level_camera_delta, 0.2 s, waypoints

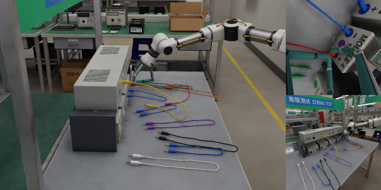R -63 638 1631, -56 83 3, -83 -56 3, 18, tips 0 -16 168, 10 -12 191, -8 -11 192. Base. Camera 1460, 0 40 92, 100 0 0

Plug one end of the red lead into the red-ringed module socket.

R507503499500501502502t500500500i475506493m524505492 B500500500
